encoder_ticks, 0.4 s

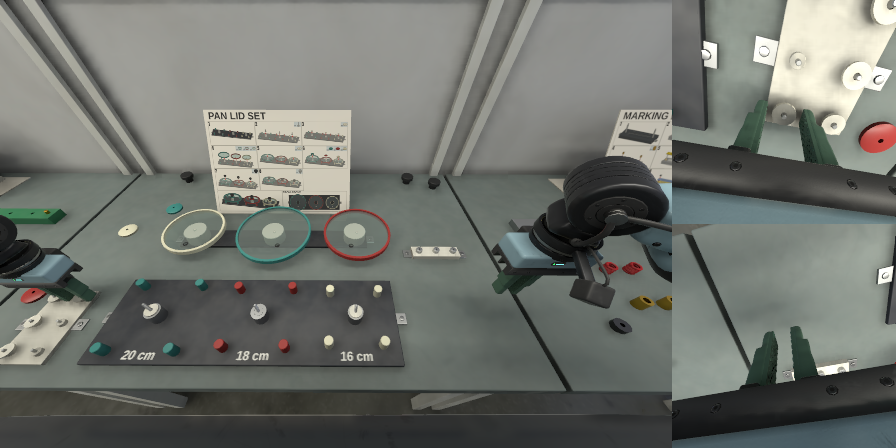R joints 114 71 -87 129 -88 92 -121, 380 -310 127, 0 0 -100, 1 100 0, 16. L joints 95 85 -84 91 88 -78 6, 413 576 28, 0 0 -100, 1 100 0, 37. Torso joints 434. Base. Head 0 46. Camera 179 0 496, 70 0 -72, 0 -100 0
3341,2852,1059,3516,1046,3099,670,16,3126,3013,1096,3088,3049,1162,2120,37,434,0,0,2048,2047,2571

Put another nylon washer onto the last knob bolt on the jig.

3341,2853,1059,3516,1046,3099,670,16,3126,3012,1096,3087,3048,1162,2119,0,434,0,0,2048,2047,2570
